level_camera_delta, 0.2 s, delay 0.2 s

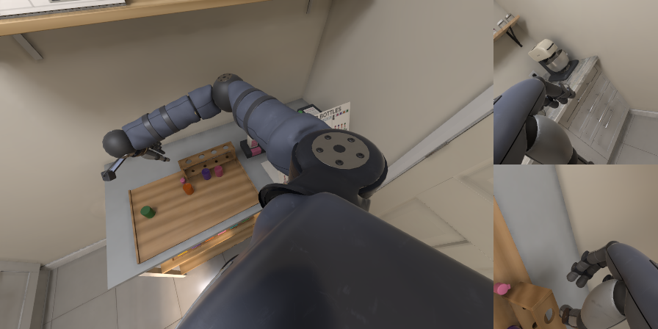R -326 510 395, 42 87 26, -73 15 67, 31, tips 15 24 124, 23 70 126, 6 70 125, -10 40 67, -21 39 60. L -553 317 -188, -33 94 10, 90 34 -26, 96, tips 15 12 123, 21 -106 124, 4 -106 125, -13 -107 122, -28 -104 102. Base. Head -54 55. Camera 708, 0 82 57, 100 0 0

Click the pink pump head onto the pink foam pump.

R502593493502509497501t500500500i500500500m500499500r500500500l500500500 L501499501 B500500500 E500500
